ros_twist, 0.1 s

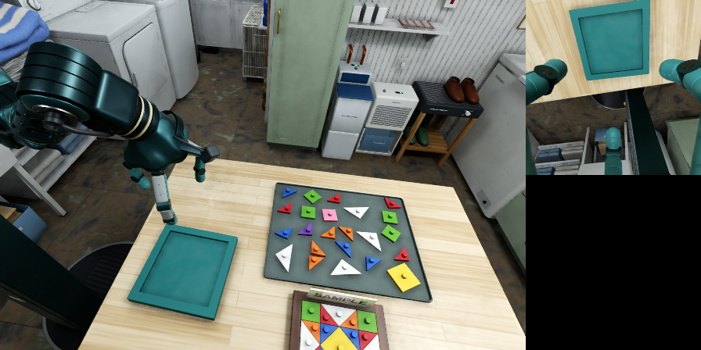R -2 -554 358, 0 0 -100, -83 55 0, 99, tips 0 -58 153, 50 29 152, -50 29 152. Base. Camera -260 -778 732, 67 14 -73, 25 -97 4

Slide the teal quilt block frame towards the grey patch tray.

twist: {linear: {x: -0.004, y: -0.002, z: 0.000}, angular: {x: 0.00, y: 0.00, z: 0.00}}
gripper: {position: 0.100}
thumb: {thumb_x: 0.000, thumb_y: 0.000, thumb_z: 0.000}
index: {index_x: 0.000, index_y: 0.000, index_z: 0.000}
middle: {middle_x: 0.000, middle_y: 0.000, middle_z: 0.000}
cmd_vel: {linear: {x: 0.017, y: 0.000}, angular: {z: -0.50}}
